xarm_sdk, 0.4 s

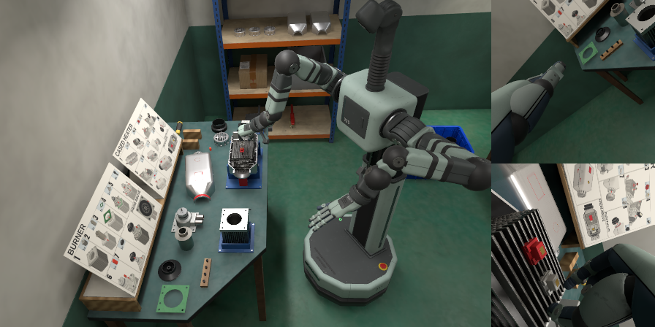R 436 -360 992, -15 -40 -91, 87 -48 6, 12, tips 13 22 104, 12 56 106, 5 37 62, -9 34 55. L 453 329 1154, -1 0 -100, -97 26 1, 25, tips 46 -87 63, 22 -121 81, 4 -129 85, -15 -122 82. Base. Camera 959 849 2060, -29 -67 -68, -89 45 -7
right.set_servo_cartesian([435.9, -360.3, 992.2, 176.1, 24.8, 59.3])
right.set_gripper_position(127)
right.move_thumb(13.1, 22.0, 104.0)
right.move_index(12.4, 56.4, 105.8)
right.move_middle(5.1, 36.9, 62.0)
right.move_ring(-8.7, 34.0, 55.2)
left.set_servo_cartesian([453.1, 329.1, 1153.6, 179.2, -0.1, -105.0])
left.set_gripper_position(265)
left.move_thumb(46.4, -87.4, 62.5)
left.move_index(22.2, -121.2, 80.9)
left.move_middle(3.7, -129.0, 85.4)
left.move_ring(-14.7, -121.6, 81.7)
base.move(0.0, 0.0, 0.0)

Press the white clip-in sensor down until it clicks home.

right.set_servo_cartesian([434.8, -360.0, 984.6, 176.1, 24.8, 59.2])
right.set_gripper_position(126)
right.move_thumb(12.9, 21.6, 104.1)
right.move_index(12.3, 56.2, 105.8)
right.move_middle(4.8, 37.3, 61.8)
right.move_ring(-8.8, 34.0, 54.8)
left.set_servo_cartesian([453.5, 329.2, 1153.4, 179.2, -0.1, -105.0])
left.set_gripper_position(268)
left.move_thumb(46.7, -87.8, 62.8)
left.move_index(22.3, -122.4, 79.9)
left.move_middle(3.8, -129.3, 85.2)
left.move_ring(-14.9, -121.4, 81.8)
